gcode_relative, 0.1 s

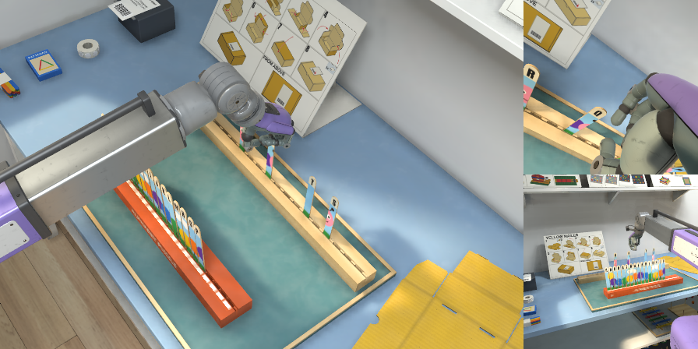R 827 168 174, -7 1 -100, 99 15 -7, 4, tips 18 31 104, 18 64 105, 6 36 86, -8 32 78, -18 32 70. Base. Camera 464 -601 1101, 27 58 -77, 92 -38 4

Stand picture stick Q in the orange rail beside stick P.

G91 G1 X5.0 Y4.0 Z-2.7 A0.1 B0.2 C0.0 S4.1
